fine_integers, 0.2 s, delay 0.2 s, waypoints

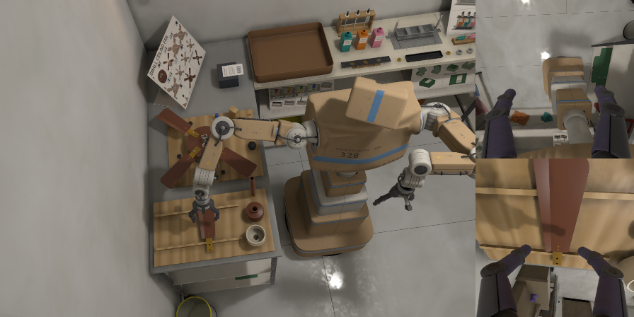R 210 -705 97, 26 -9 -96, 1 100 -9, 77, tips 0 -47 146, 0 46 147. L 282 91 222, 0 0 -100, 0 -100 0, 126, tips 0 75 146, 0 -74 147. Base. Camera 781 -515 1754, -46 0 -89, 12 99 -7
20970,-70530,9715,23,28717,-1303,7707,0,-4722,14582,0,4646,14653,28199,9123,22202,-31410,0,17,12610,0,7456,14601,0,-7406,14654,0,0,0

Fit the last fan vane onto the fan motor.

20686,-70602,6402,-390,28678,-1282,6748,0,-4222,14582,0,3846,14653,28158,9136,22160,-31423,-6,7,12610,0,7457,14601,0,-7407,14654,68,24,0
